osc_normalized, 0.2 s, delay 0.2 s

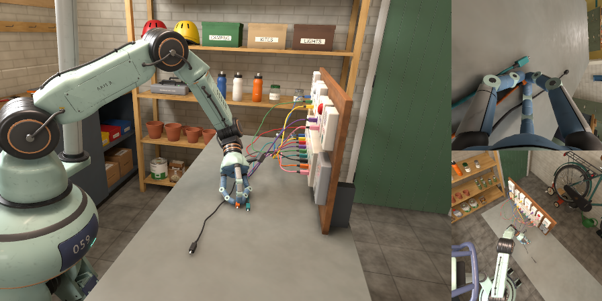R 447 212 19, 28 -75 -60, -69 -59 41, 5, tips 0 -12 145, 4 2 146, -12 9 146. Base. Camera 563 -560 477, -19 91 -36, 98 21 3

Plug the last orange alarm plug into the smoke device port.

[-0.005, 0.009, 0.192, 0.002, 0.006, 0.035, 1.00, 0.000, -0.012, 0.011, 0.027, 0.014, 0.020, -0.025, 0.015, 0.018, 0.000, 0.000, 0.000]
